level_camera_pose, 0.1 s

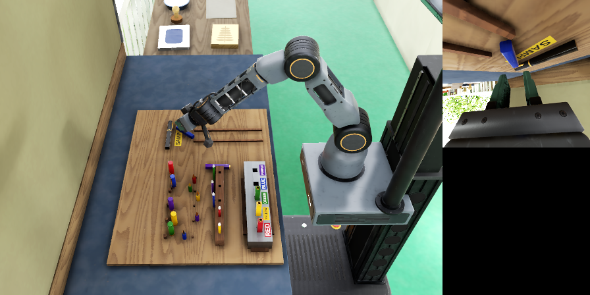R -145 1020 1078, -54 71 46, -65 0 -76, 27. Base. Camera 1088, -1 73 68, 100 1 0
R464755519446571546435500424027 B500500500

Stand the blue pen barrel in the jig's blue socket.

R464756519446571546435500424027
